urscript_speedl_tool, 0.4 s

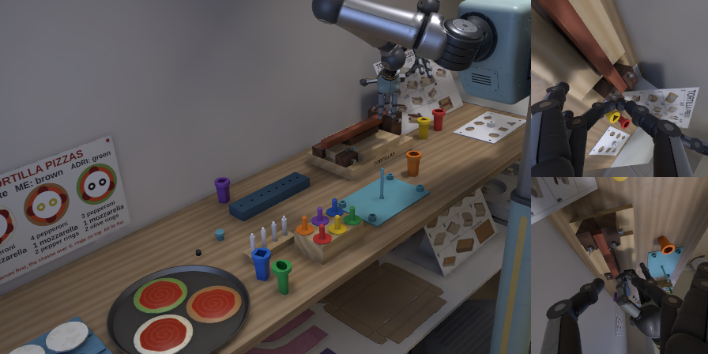R 442 655 1968, -40 88 -26, 55 0 -83, 39, tips 0 -31 145, 23 103 129, 0 25 147, -23 102 129. L 364 725 1904, 1 78 63, 1 -63 78, 11, tips 0 17 145, 23 -78 145, 0 -11 146, -23 -78 146. Base. Camera 949, -4 47 88, 100 8 0

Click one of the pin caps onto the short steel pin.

speedl(in_tool([-0.098, 0.017, 0.113, -0.16, -0.21, -0.27]), a=5) # right
rq_move(185) # right
set_thumb([0.000, 0.006, 0.000]) # right
set_index([0.000, -0.002, 0.001]) # right
set_middle([0.000, 0.012, 0.004]) # right
set_ring([0.000, 0.005, -0.002]) # right
speedl(in_tool([-0.013, 0.017, -0.008, -0.37, -0.78, 0.80]), a=5) # left
rq_move(255) # left
set_thumb([0.000, 0.000, 0.000]) # left
set_index([0.000, 0.000, 0.000]) # left
set_middle([0.000, 0.000, 0.000]) # left
set_ring([0.000, 0.000, 0.000]) # left
set_base([0.000, 0.000, 0.000])
